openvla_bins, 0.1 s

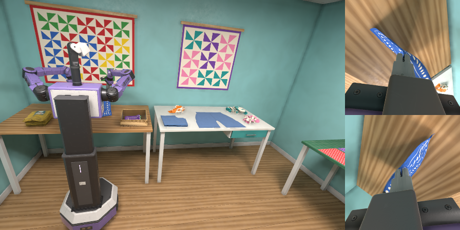R -741 -303 1895, -41 71 57, 68 66 -33, 2. L -1041 -293 1806, 10 73 68, 48 -63 61, 2. Base. Camera 881, 9 -91 -39

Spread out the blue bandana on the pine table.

127 120 129 127 127 127 1 125 117 132 128 133 128 15 128 128 128
